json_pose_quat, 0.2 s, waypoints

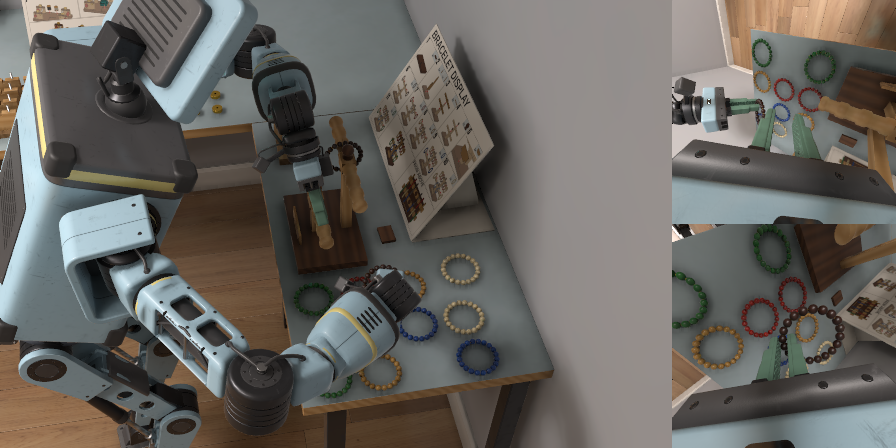R 495 -294 123, 14 54 -83, 32 77 55, 11. L 422 -131 225, 12 -52 -85, 22 85 -48, 25. Base. Camera 92 -1253 1481, 21 64 -74, 96 -29 1
{"right": {"position": [0.495, -0.294, 0.123], "rotation": [0.019, 0.177, 0.940, 0.291], "gripper": 0.011}, "left": {"position": [0.422, -0.131, 0.225], "rotation": [0.087, 0.089, 0.957, -0.261], "gripper": 0.025}, "base": [0.000, 0.000, 0.000]}

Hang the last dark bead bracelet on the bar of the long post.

{"right": {"position": [0.478, -0.264, 0.144], "rotation": [0.020, 0.186, 0.911, 0.366], "gripper": 0.006}, "left": {"position": [0.419, -0.161, 0.223], "rotation": [0.080, 0.095, 0.944, -0.305]}}
